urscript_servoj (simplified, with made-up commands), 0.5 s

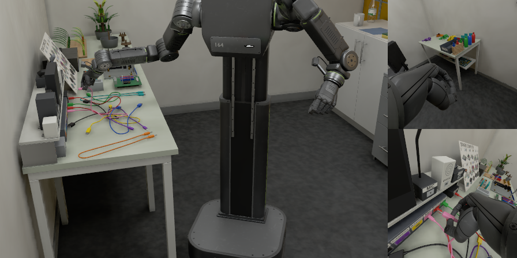R joints -45 25 65 94 12 -67 102, 40 -735 131, 29 -31 -90, -74 -68 -1, 1, tips 16 29 90, 15 47 92, 5 38 53, -8 35 47, -18 35 43. L joints 120 -4 136 127 -63 -78 -111, 419 303 261, 4 -50 -87, -100 -9 0, 0, tips 14 -36 90, 16 -45 92, 5 -37 57, -8 -35 51, -18 -34 46. Torso joints 822. Base. Camera 1820 343 827, -87 -27 -41, -28 96 -3
right: servoj([-0.7858, 0.4329, 1.1262, 1.6356, 0.2160, -1.1739, 1.7716])
right: rq_move(251)
right: set_thumb([0.016, 0.029, 0.090])
right: set_index([0.015, 0.047, 0.092])
right: set_middle([0.005, 0.038, 0.053])
right: set_ring([-0.008, 0.035, 0.047])
right: set_little([-0.018, 0.035, 0.043])
left: servoj([2.0864, -0.0611, 2.3773, 2.2201, -1.0977, -1.3636, -1.9362])
left: rq_move(255)
left: set_thumb([0.014, -0.036, 0.090])
left: set_index([0.016, -0.045, 0.092])
left: set_middle([0.005, -0.037, 0.057])
left: set_ring([-0.008, -0.035, 0.051])
left: set_little([-0.018, -0.034, 0.046])
set_torso([0.822])
set_base([0.000, 0.000, 0.0000])

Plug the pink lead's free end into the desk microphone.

right: servoj([-0.6635, 0.6422, 1.0786, 1.2703, 0.1630, -1.1809, 1.8924])
right: rq_move(255)
right: set_thumb([0.019, 0.053, 0.072])
right: set_index([0.022, 0.025, 0.071])
right: set_middle([0.005, 0.037, 0.053])
right: set_ring([-0.008, 0.036, 0.046])
left: set_thumb([0.015, -0.038, 0.089])
left: set_index([0.016, -0.043, 0.091])
set_base([0.000, 0.000, 0.0001])
